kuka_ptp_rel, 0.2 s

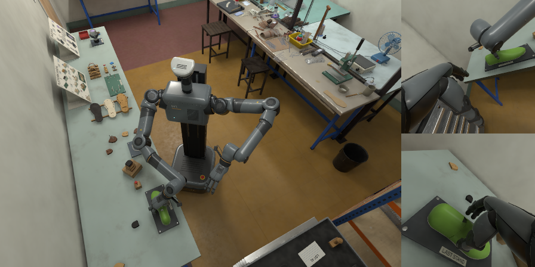R joints 63 17 -66 68 32 -103 112, 656 -54 870, -4 -3 -100, 57 -82 0, 66, tips 17 6 124, 27 87 125, 6 88 125, -13 40 66. L joints 53 107 -60 122 -87 29 -170, 504 232 1014, 16 -7 -99, -89 42 -17, 96, tips 17 13 122, 29 -106 123, 6 -107 125, -18 -107 121. Torso joints 643. Base. Camera 1005 244 2168, -58 -10 -81, -17 99 0

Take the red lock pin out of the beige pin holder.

R: PTP_REL {A1 1.48, A2 1.06, A3 2.33, A4 2.55, A5 0.53, A6 -3.39, A7 -1.23}
R: GRIP(66.0)
